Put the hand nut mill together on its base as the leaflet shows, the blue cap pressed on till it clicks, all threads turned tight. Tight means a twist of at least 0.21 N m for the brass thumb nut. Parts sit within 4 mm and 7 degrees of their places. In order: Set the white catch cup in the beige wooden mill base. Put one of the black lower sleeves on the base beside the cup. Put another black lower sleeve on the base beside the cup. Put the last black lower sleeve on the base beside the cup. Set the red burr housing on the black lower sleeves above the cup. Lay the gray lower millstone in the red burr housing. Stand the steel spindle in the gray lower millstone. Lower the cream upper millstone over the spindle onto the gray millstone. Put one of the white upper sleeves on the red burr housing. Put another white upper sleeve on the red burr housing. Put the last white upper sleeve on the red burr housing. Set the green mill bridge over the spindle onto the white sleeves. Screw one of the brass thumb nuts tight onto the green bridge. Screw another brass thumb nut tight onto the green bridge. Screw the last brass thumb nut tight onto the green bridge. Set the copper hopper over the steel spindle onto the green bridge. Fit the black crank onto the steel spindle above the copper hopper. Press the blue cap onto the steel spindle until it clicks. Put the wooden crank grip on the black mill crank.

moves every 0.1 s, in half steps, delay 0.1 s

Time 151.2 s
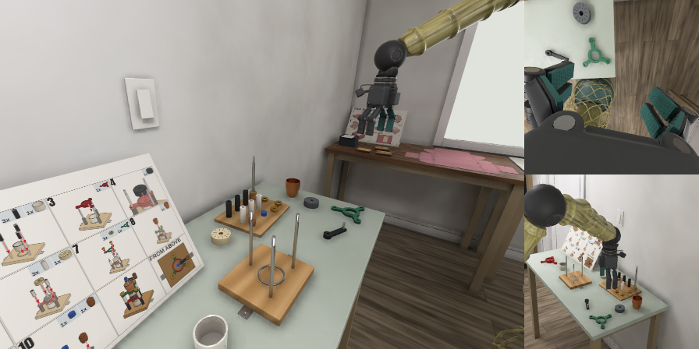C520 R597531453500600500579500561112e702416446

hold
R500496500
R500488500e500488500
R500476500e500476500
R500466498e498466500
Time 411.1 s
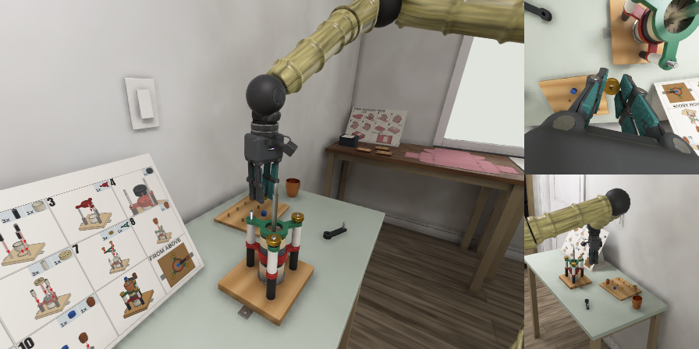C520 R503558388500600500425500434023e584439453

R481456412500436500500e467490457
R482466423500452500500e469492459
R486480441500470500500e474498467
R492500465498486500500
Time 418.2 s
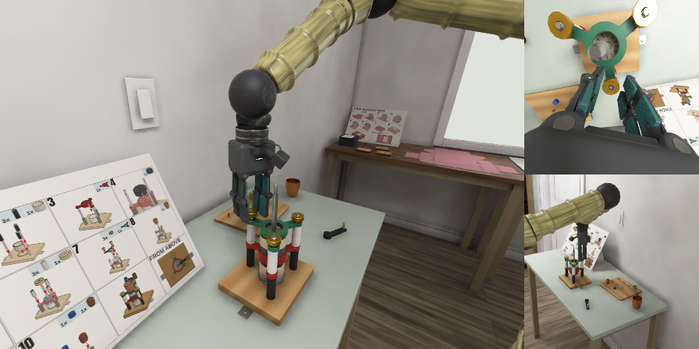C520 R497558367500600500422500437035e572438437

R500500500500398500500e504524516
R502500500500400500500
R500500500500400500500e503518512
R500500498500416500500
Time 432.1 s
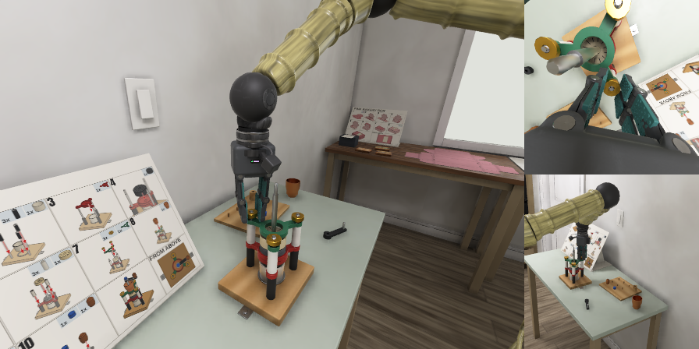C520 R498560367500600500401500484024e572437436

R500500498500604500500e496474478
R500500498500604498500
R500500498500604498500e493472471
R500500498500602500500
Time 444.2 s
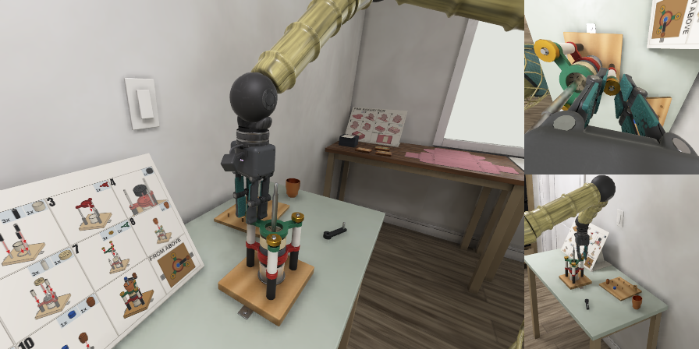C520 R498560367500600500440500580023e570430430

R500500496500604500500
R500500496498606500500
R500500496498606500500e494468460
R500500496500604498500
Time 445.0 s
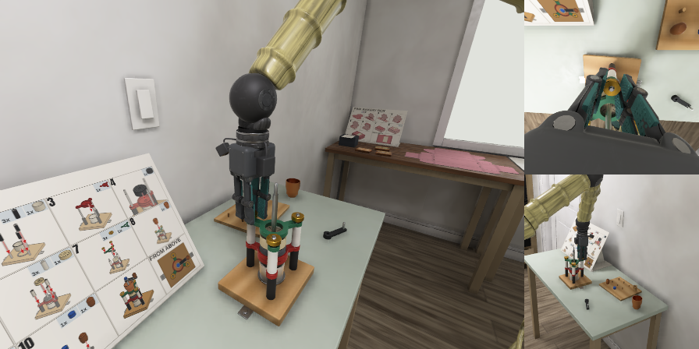C520 R498560367500600500575500566024e568417413

hold
hold
hold
R502500498
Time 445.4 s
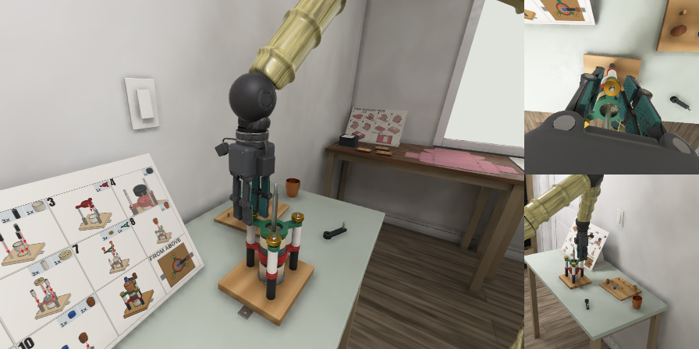C520 R497560367500600500570500572035e568417414

R502500498500502500483
hold
R500500500500502500500
R500500498500504500500
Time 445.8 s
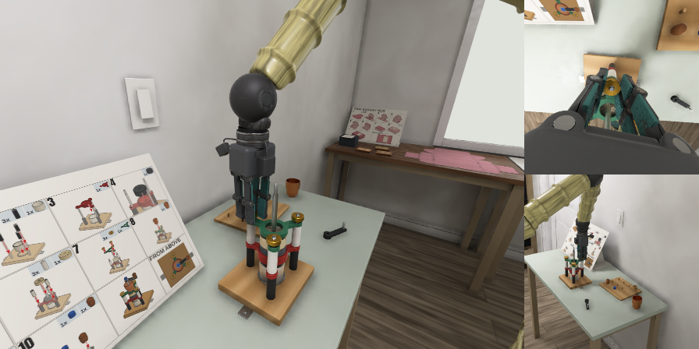C520 R498560367500600500570500571023e568417414

R500500498500506500500
R500500498500508500494
R500500498500510500500
R500500498500508500500
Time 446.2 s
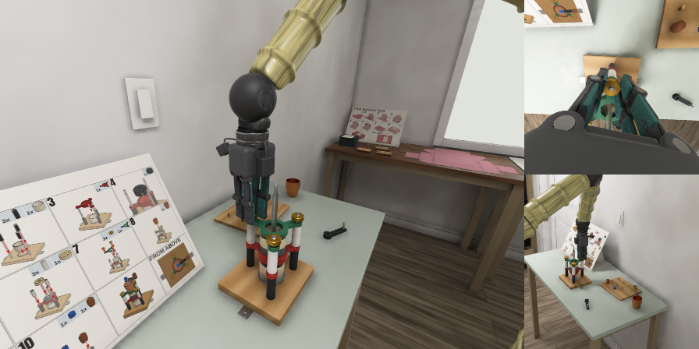C520 R498560367500600500573500568023e568417413

hold
hold
R500498498500506500500
R500498498500510500500
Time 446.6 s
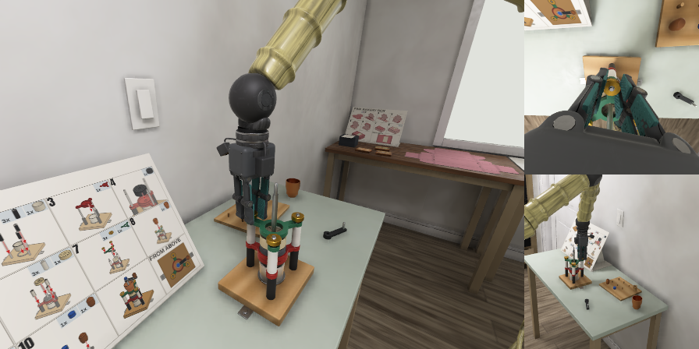C520 R498560367500600500575500566023e568416412

R500498498500512500500
R500498498500512500500
hold
hold
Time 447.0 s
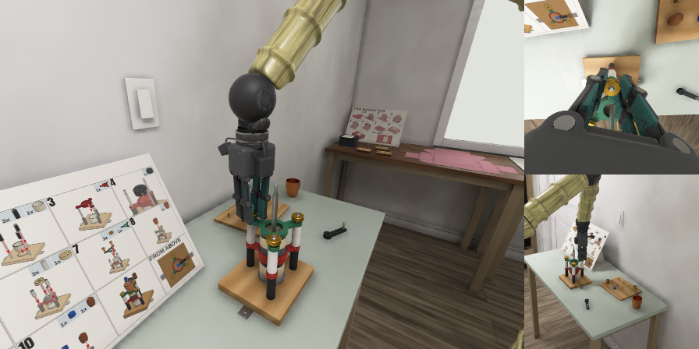C520 R498560367501600500579499561023e568415411

R500498498500504502513
hold
R502498500500502500500
R502500500
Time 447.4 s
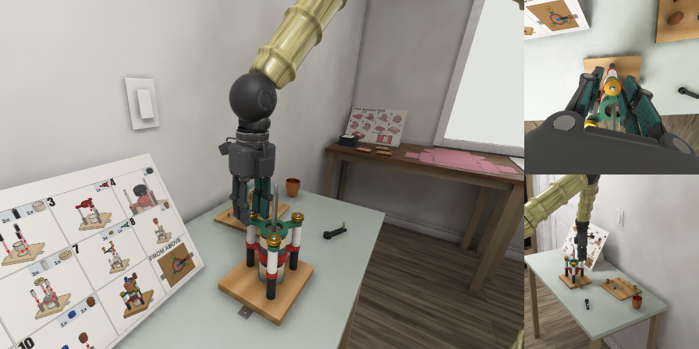C520 R498560367500600500580500560036e568415410

R500498502
R501484506
R505468512e516484520
R510464523
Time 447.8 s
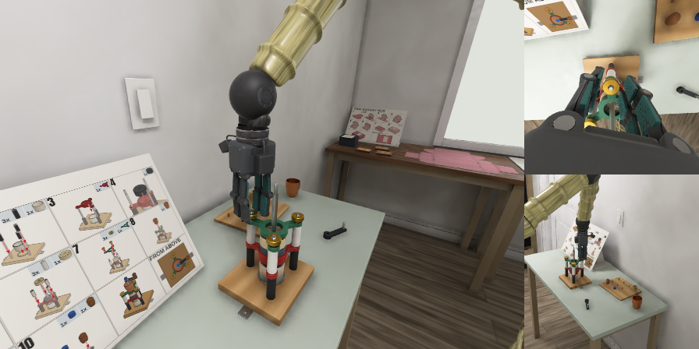C520 R498557368500600500580500560036e569414411

R514470539
R518480554
R521488568500498500500e534490555
R529498581500496500500e537498564
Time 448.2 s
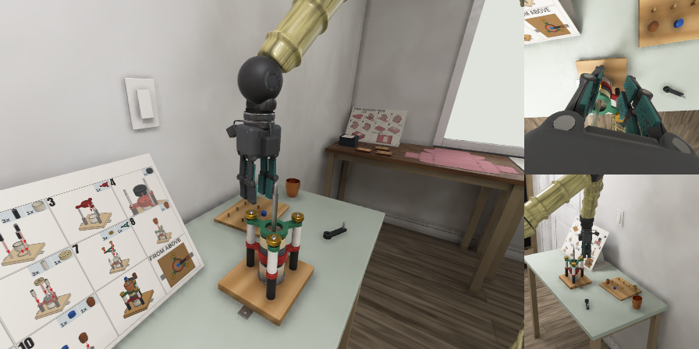C520 R501552378500600500580500560036e574410418

R532504595500496500513e541502568
R537514605500496500500e544506572
R538520613500496500522e546510574
R538520615500494500500e548516573
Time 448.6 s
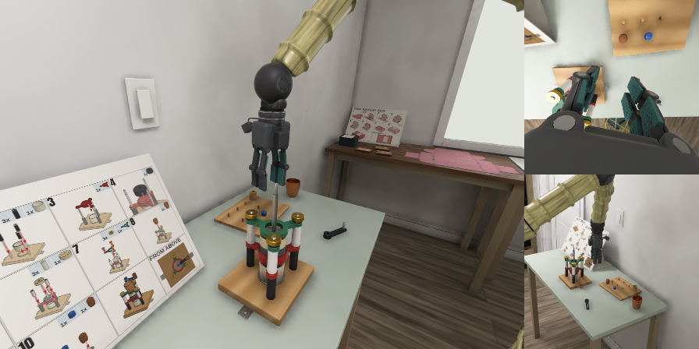C520 R508554400500600500578501563053e583410434

R540522612502494500513e550520573
R540522612502494500500e552520571
R540522614502494500506e554522569
R538522615500494500500e555526567
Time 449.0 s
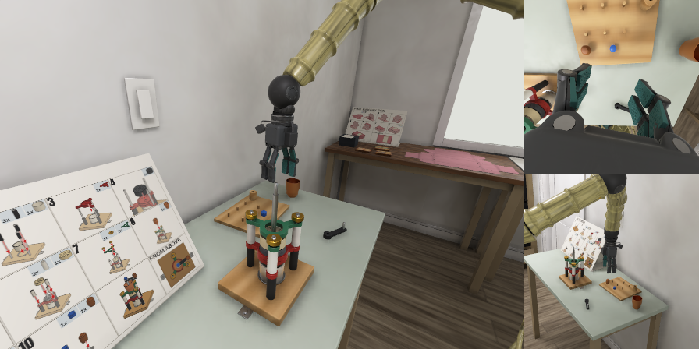C520 R517559425500600499575501566076e595414451

R538520615500494500500e557530564
R540520614502494500500e559530560
R540522612502494500500e558530556
R538520609502496500500e556532550
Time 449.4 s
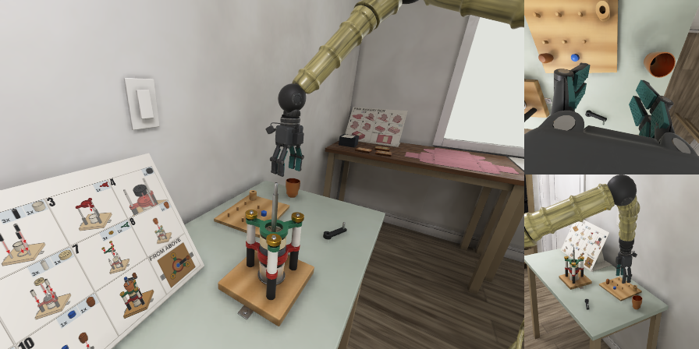C520 R525564451500600499571501570078e608421466

R535520603502498500500e551532545
R529524583502498500500
R523526562502498500500
R512526535
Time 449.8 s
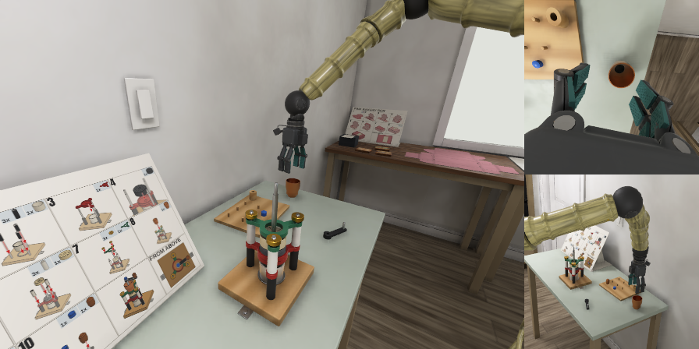C520 R532569471500600499570501572078e619428476

R505524513
R502514502
hold
hold
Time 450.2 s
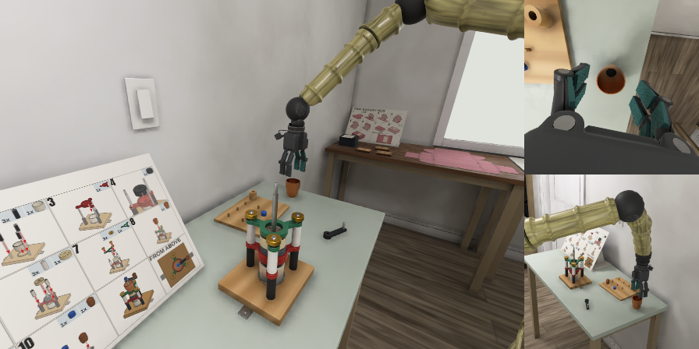C520 R533574475500600500570500572078e619431477

hold
hold
R504516496e500512504
R507532493500498500500e492520503
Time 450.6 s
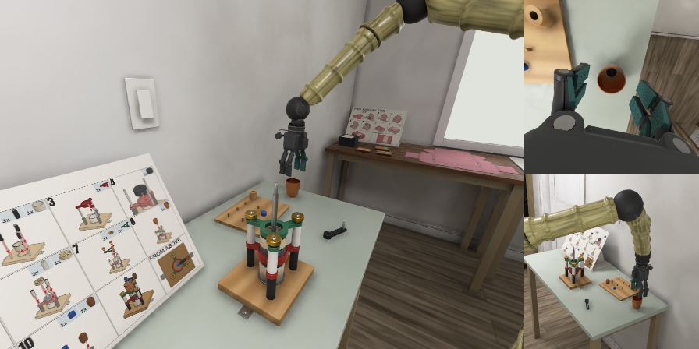C520 R533574475500600500570500572078e619431477

R505540493
R502540496
R502538496
R502528498
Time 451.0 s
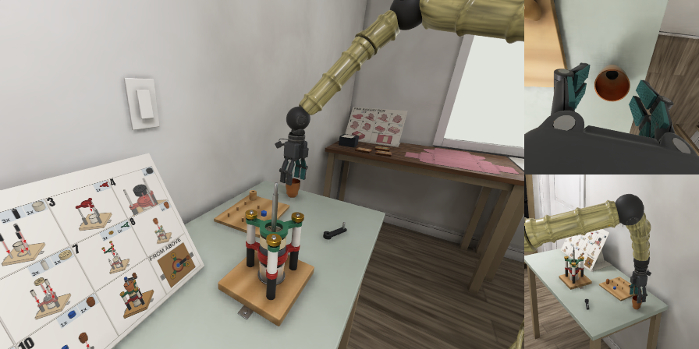C520 R534583474500600500569500572078e616436477

R500514500
R502504498
hold
hold
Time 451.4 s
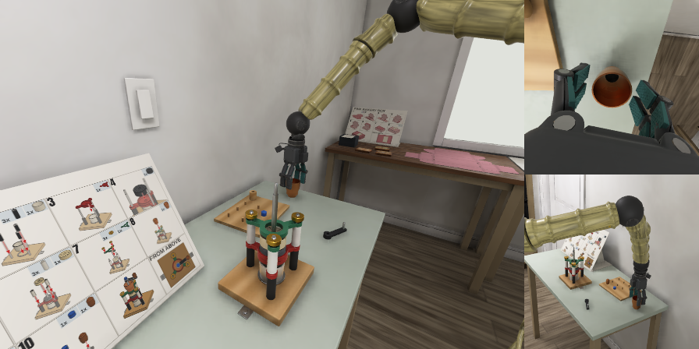C520 R535586474500600500569500572078e614438476

hold
R500500500500500500474
hold
hold
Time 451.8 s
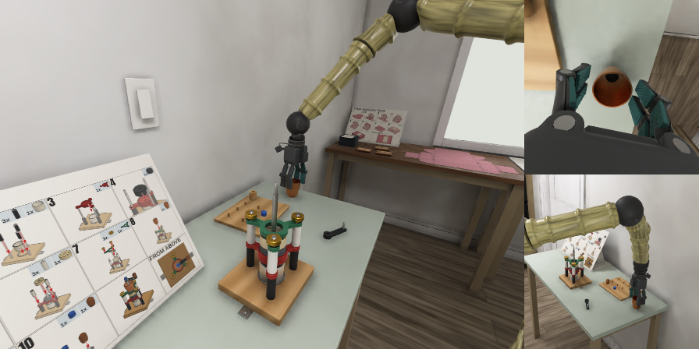C520 R534586474500600500569500572066e614438476

hold
hold
R500496498500500500495
hold
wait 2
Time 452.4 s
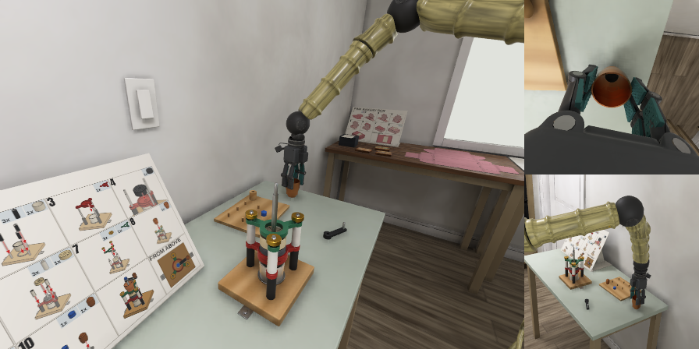C520 R534586474500600500569500572056e614438476

R500480496
R499460490e516480502
R495442470e516464496
R491434451e507454487
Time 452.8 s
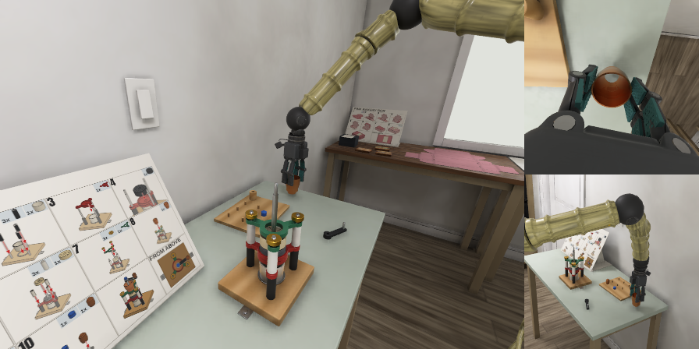C520 R534580472499600500569501572056e616435477

R484428429e493444475
R481426412e486442467
R477426402500502498500e482442462
R479428400e480446460
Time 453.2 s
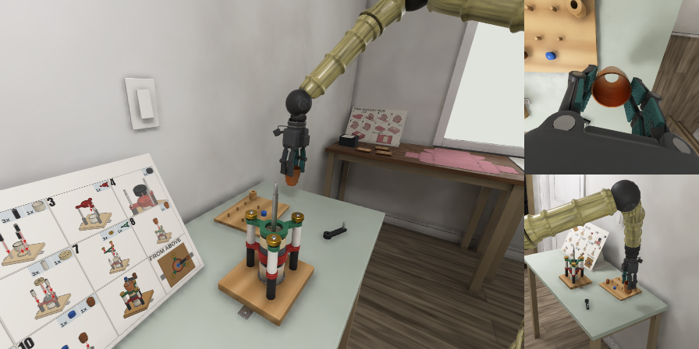C520 R531565456499600500569500572056e615423472

R479430402e479448458
R478432404498502500500e479448456
R477434402e479452454
R477432400500502500500e481454454
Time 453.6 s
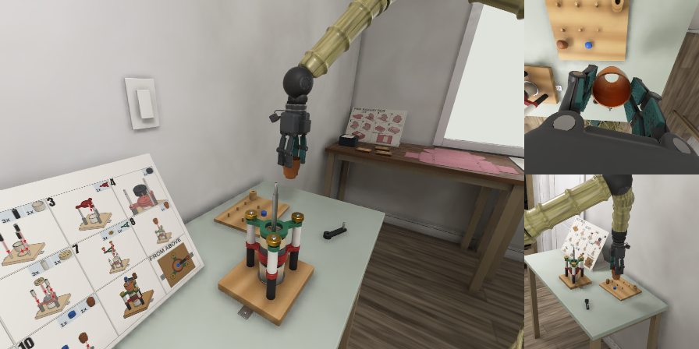C520 R526550435500600500571500571056e610411462

R479430400500502500500e481454450
R479430400500502500500e481456450
R477432400500502500500e481460450
R477436402498504498500e480462448
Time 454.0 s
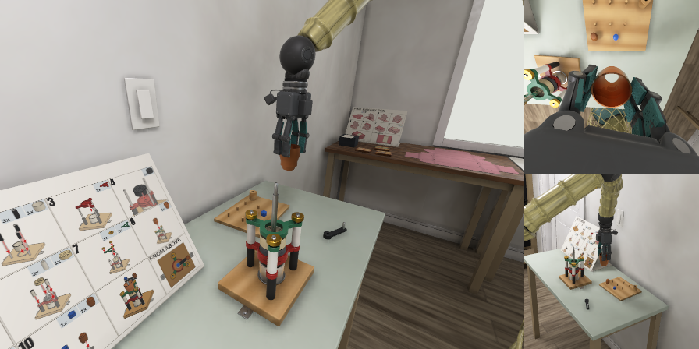C520 R521535413500600501572500570056e606400450

R480440404e482466448
R480446408e483470450
R483452413500502500500e481474452
R483460419e481478454
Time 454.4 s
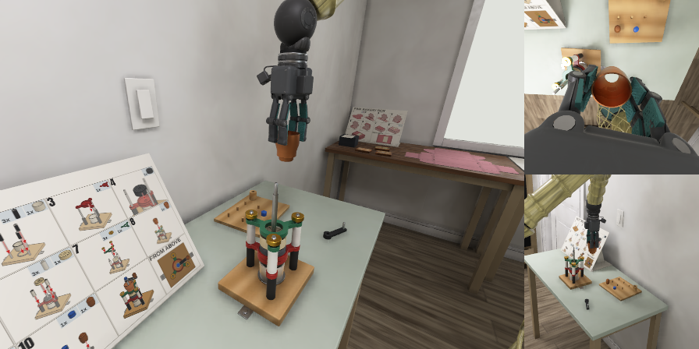C520 R517522392500600500573500568056e602392438

R482468425e481484456
R482476429e479488458
R487482433e480490460
R489490439e480494462
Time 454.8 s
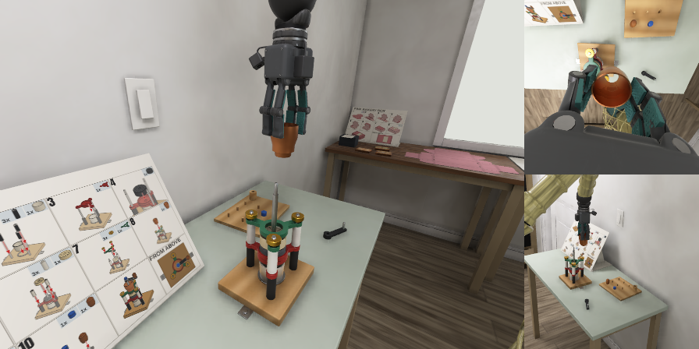C520 R513516376500600500573499568056e597388427

R488500447e478500466
R489508451498502500500e475502469
R490518459e475506471
R492528467e475510474
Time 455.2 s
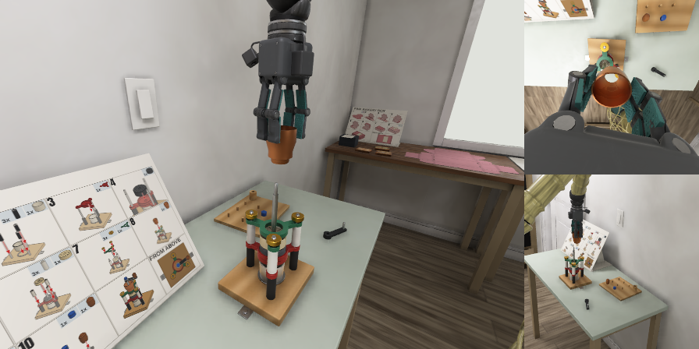C520 R511516364501600500574500567056e592388419

R495536474e474516479
R498544480e474518481
R499550486e472522485
R499552492e474522487
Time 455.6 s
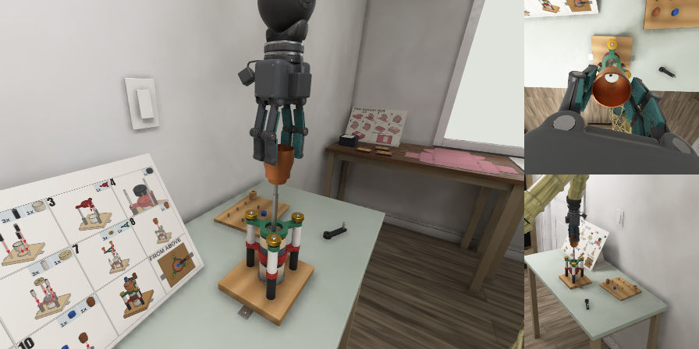C520 R510525359501600500574500567056e586391414

R500552498e477522488
R500550500e477524490
R500550500e477524490
R500550500e477524490
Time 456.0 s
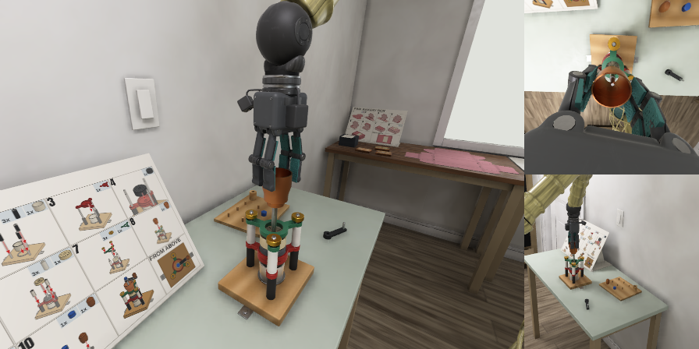C520 R510537359501600500574500567056e580396411

R500544498e481522492
R502532498e485516492
R502518500e491508495
Re498502498
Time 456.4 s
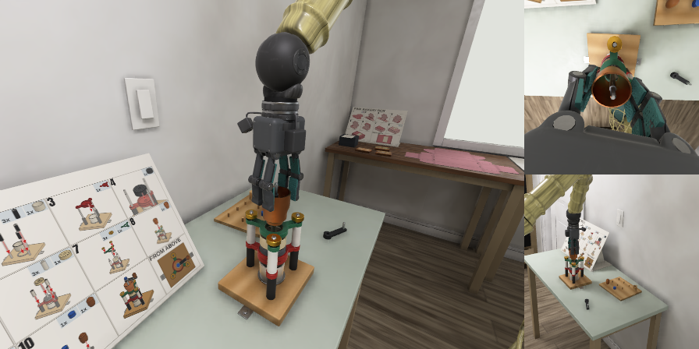C520 R510546359501600500574500567056e576401409

hold
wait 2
R500502500500500502500
R500506502
R502508504502500502500
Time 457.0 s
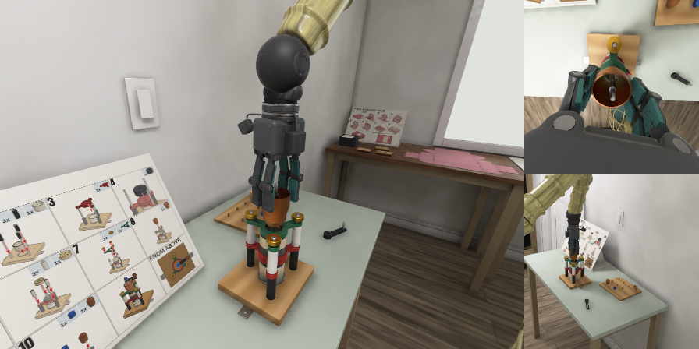C520 R510546359500600500574500567056e576401408

R500510502
R500510500
R500508500
R502508500e497508506
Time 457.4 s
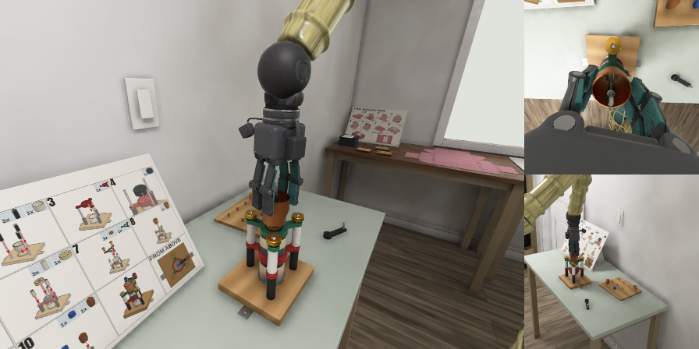C520 R510549359499600501574500567056e575402407

R502510500
R500510500
R500508498
R500508498
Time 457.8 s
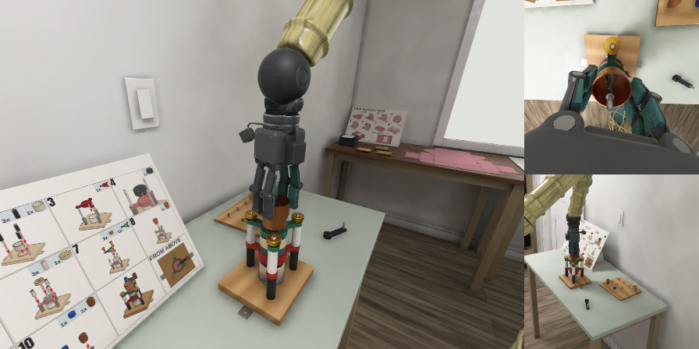C520 R510551360499600501574500567056e574403407

R500508500
R500504500
hold
hold
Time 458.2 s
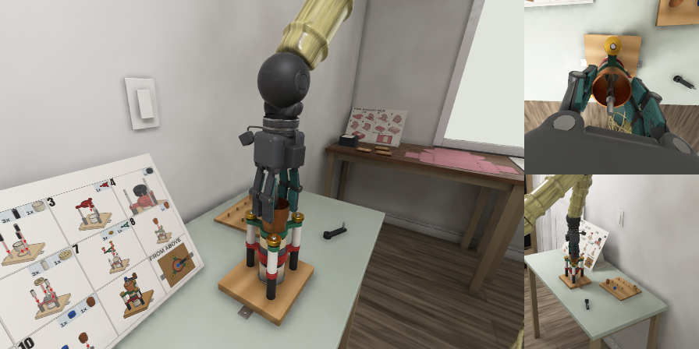C520 R510552360499600501574500567056e573404407

R500502500500500500512
R500498500
R500480500
R502458500
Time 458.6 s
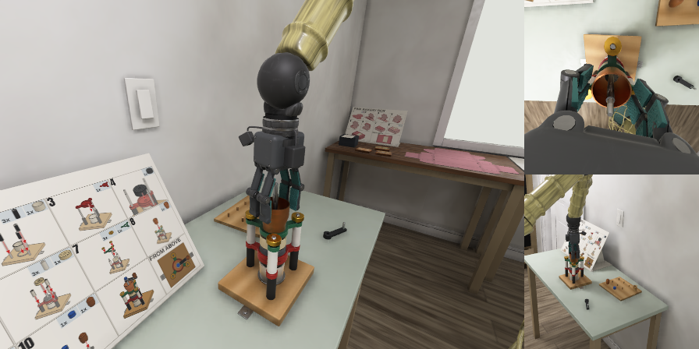C520 R510552360499600501574500567068e573404407

R506436501500498500500e530468521
R509428505500494500500e537466530
R511432513500490500500
R516444518500486500500
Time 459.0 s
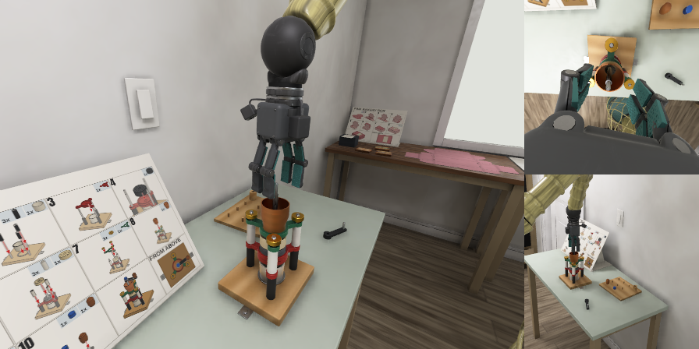C520 R511538361499600501572501570068e579397411

R522456522500484500500
R527468527500482500497
R532480535500480498500e534494551
R538492540500478498494e534502555
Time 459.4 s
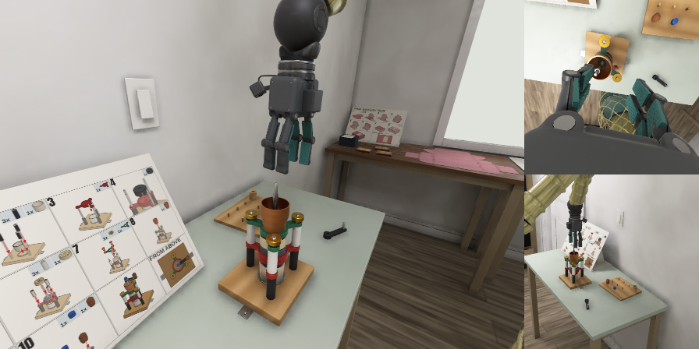C520 R516529366498600500562501578065e588392418

R543506546500474500500e534504555
R547518549500468500493e532510557
R552528553502462500500e531518561
R554536557502456500493e531524563
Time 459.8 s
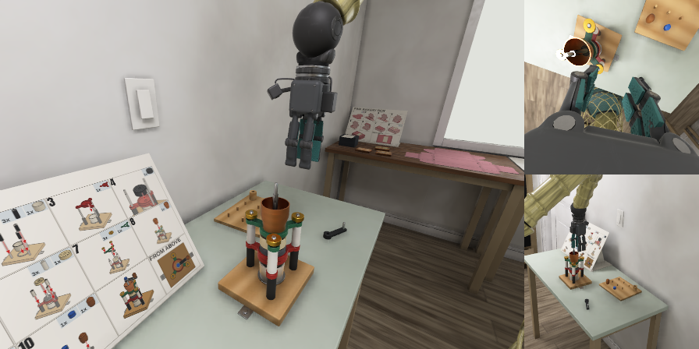C520 R526531377499600499543501590053e595393431

R557546560500450498500e531530565
R557552560500448498495e529536563
R552558555502450500500e522538558
R547560549502452500500e517540550
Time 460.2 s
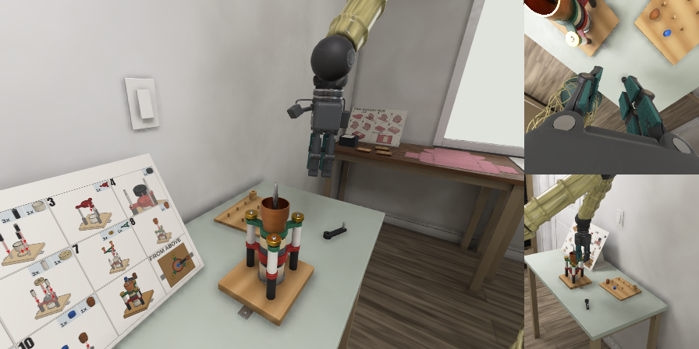C520 R538542390499600499507501600040e602399446

R543564544502456500500e510540541
R538568538502458500500
R532572533500460500500
R527576529500464500500e486544518
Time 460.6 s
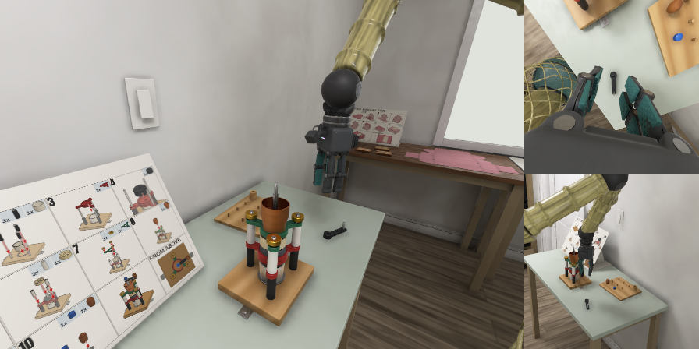C520 R547557399500600500473500596040e604408455

R522578522502468500500e477546510
R518580516502474500500e468546503
R513580511500480500500e463546496
R509576507500486500500e463544492
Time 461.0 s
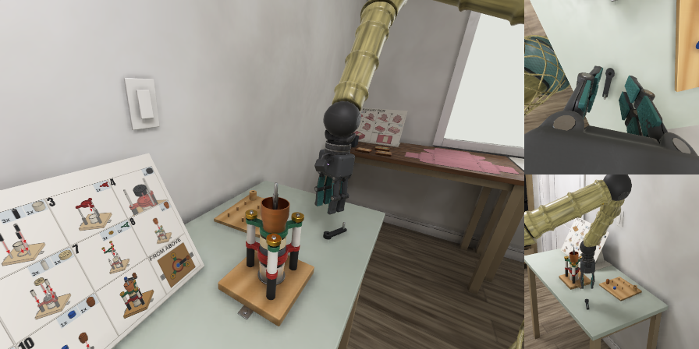C520 R552574404500600500452500587040e599419458

R504560504500492500500e469538491
R500540500e477526494
R500518500e487514495
R502504498e498504500
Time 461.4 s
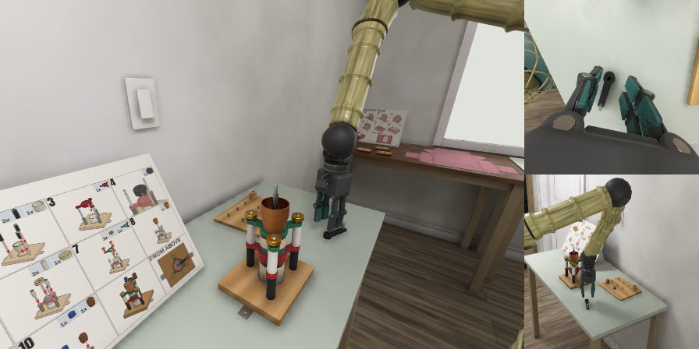C520 R552586405501600500447501585040e592427456

hold
hold
R504510496
R507520493
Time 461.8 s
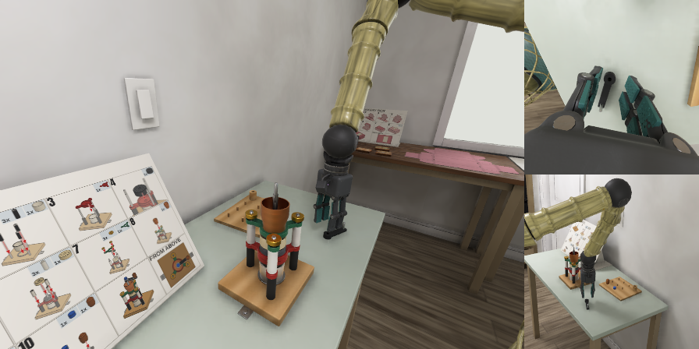C520 R553587405500600500447500585040e592428456

R506528495
R502532498
R502532500
R500524500
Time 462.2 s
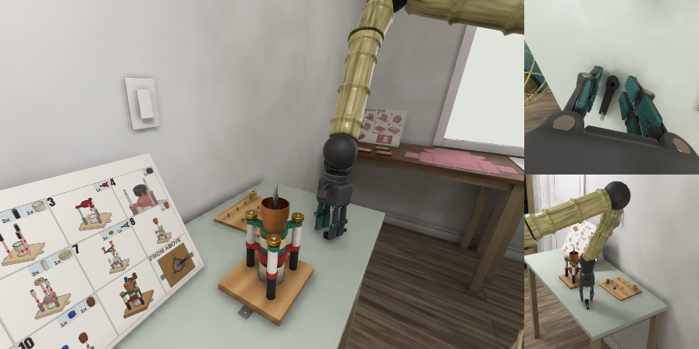C520 R554593404500600500447501585040e588431454

R500514500e496514502
hold
hold
R502498498500500502471
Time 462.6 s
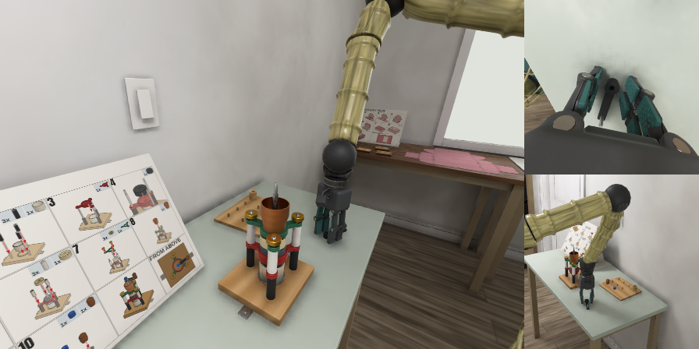C520 R554596404500600500447500585041e587434454

hold
hold
hold
hold
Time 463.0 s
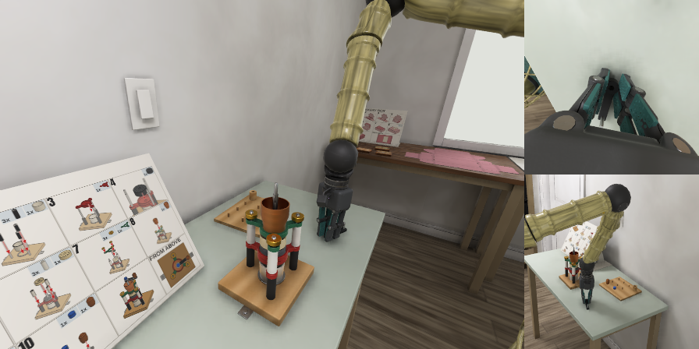C520 R554596404500600500447500585019e587434454

hold
R498480498
R495460494
R491442487500498498500e516460496
R482432480502496498500e518456496
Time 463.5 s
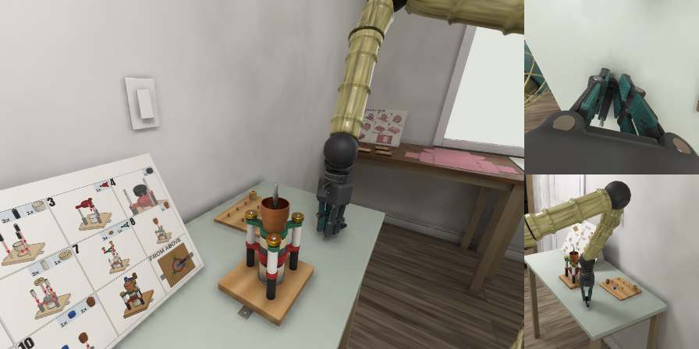C520 R553590404499600500447500585019e589431454

R470424467502494500500e515454490
R459418458500490500500e508456483
R450414449500484500500e504458477
R443414442500482500500e499462476
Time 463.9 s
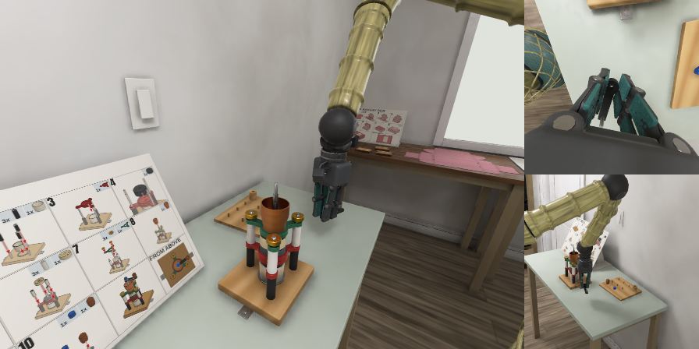C520 R546573396500600500442500581019e592421452

R441418438500480498500e493472473
R439420436500478498500e489476471
R437422436500478500500e487478471
R437420436500478502500e487480469
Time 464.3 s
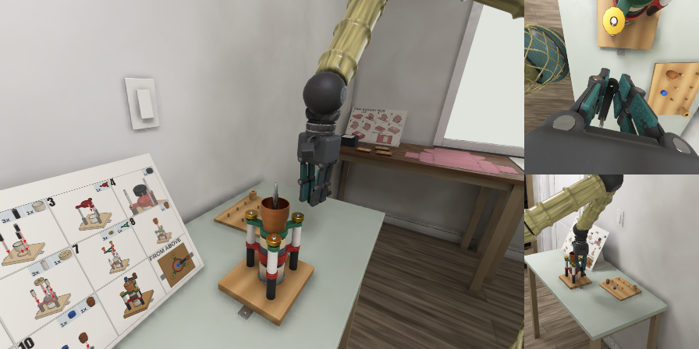C520 R533555382500600500430500571019e590414446

R439420436500478500500
R439422438500480500500
R441428440498484500500
R448438447498488500500e483492470
